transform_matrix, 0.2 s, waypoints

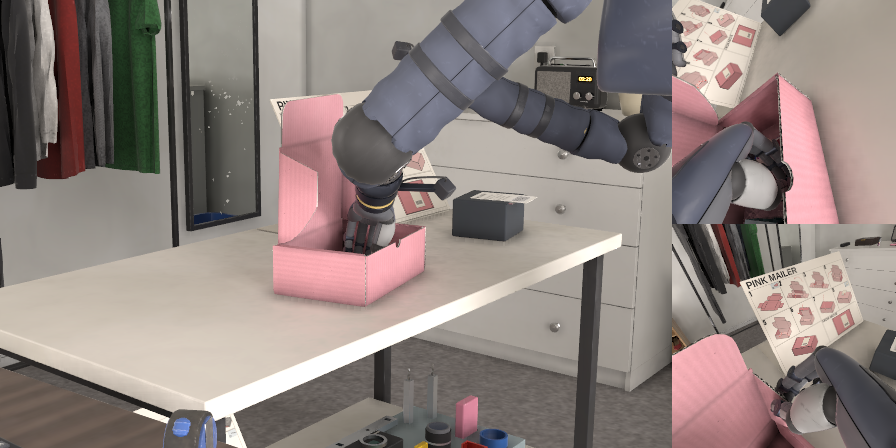R 610 -44 188, 54 44 -72, 63 -77 0, 0, tips 17 40 124, 22 56 127, 6 53 125, -12 54 121, -27 49 110. L 528 36 18, 13 11 -99, -58 82 2, 0, tips 16 -40 124, 21 -53 124, 4 -56 125, -13 -57 122, -28 -59 110. Base. Camera -441 1198 413, 66 -73 -21, -74 -67 0
right matrix: 0.553 0.633 0.542 0.610 0.456 -0.774 0.438 -0.044 0.697 0.005 -0.717 0.188; gripper: 0.000; thumb: 0.017 0.040 0.124; index: 0.022 0.056 0.127; middle: 0.006 0.053 0.125; ring: -0.012 0.054 0.121; little: -0.027 0.049 0.110
left matrix: -0.807 -0.576 0.130 0.528 -0.566 0.817 0.112 0.036 -0.170 0.017 -0.985 0.018; gripper: 0.000; thumb: 0.016 -0.040 0.124; index: 0.021 -0.053 0.124; middle: 0.004 -0.056 0.125; ring: -0.013 -0.057 0.122; little: -0.028 -0.059 0.110
base: 0.000 0.000 0.000

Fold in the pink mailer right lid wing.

right matrix: 0.555 0.642 0.530 0.611 0.462 -0.767 0.445 -0.040 0.692 -0.002 -0.722 0.187; gripper: 0.001; thumb: 0.015 0.037 0.124; index: 0.021 0.057 0.126; middle: 0.007 0.057 0.126; ring: -0.012 0.058 0.121; little: -0.027 0.052 0.110
left matrix: -0.808 -0.577 0.119 0.526 -0.564 0.816 0.125 0.039 -0.169 0.034 -0.985 0.004; gripper: 0.013; thumb: 0.015 -0.038 0.125; index: 0.023 -0.074 0.128; ring: -0.013 -0.058 0.122; little: -0.028 -0.060 0.110
